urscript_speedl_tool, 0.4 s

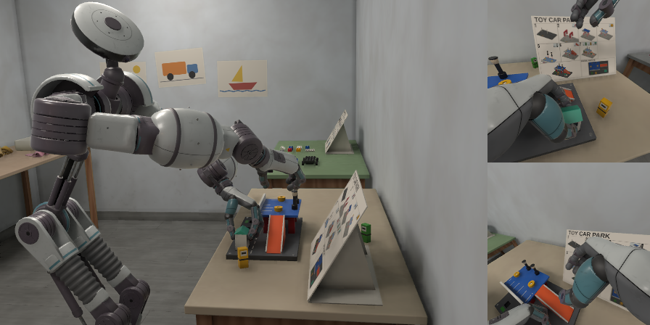R 89 348 1407, -6 74 67, 99 0 10, 50, tips 21 23 153, 30 93 154, 6 93 154. L -25 538 1499, -7 86 -51, -99 -1 12, 33, tips 21 -30 153, 30 -82 155, 6 -84 155. Base. Camera 601, -1 20 98, 100 4 0

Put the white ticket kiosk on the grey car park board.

speedl(in_tool([0.000, 0.000, 0.000, 0.00, 0.00, 0.00]), a=5) # right
rq_move(148) # right
set_thumb([0.000, 0.000, 0.000]) # right
set_index([0.000, 0.000, 0.000]) # right
set_middle([0.000, 0.000, 0.000]) # right
speedl(in_tool([-0.015, 0.000, 0.025, 0.00, 0.00, 0.00]), a=5) # left
rq_move(216) # left
set_thumb([0.000, 0.000, 0.000]) # left
set_index([0.000, 0.000, 0.000]) # left
set_middle([0.000, 0.000, 0.000]) # left
set_base([0.000, 0.000, 0.000])
